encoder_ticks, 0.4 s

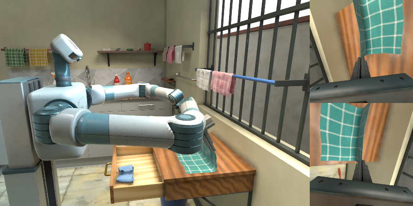R joints 90 24 -90 100 60 -82 -12, 726 -68 929, 50 0 -86, 86 0 50, 2. L joints 89 34 -88 103 61 -81 -19, 728 152 928, 50 0 -87, -87 0 -50, 2. Torso joints 641. Base. Camera 307 -906 1372, 16 96 -23, 99 -16 -1
3072,2326,1022,3182,2736,1113,1906,2,3056,2439,1045,3224,2737,1130,1829,2,641,0,0,2048

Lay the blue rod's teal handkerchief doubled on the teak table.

3060,2344,1011,3267,2690,1088,1974,0,3037,2458,1035,3309,2678,1117,1897,0,641,0,0,2048
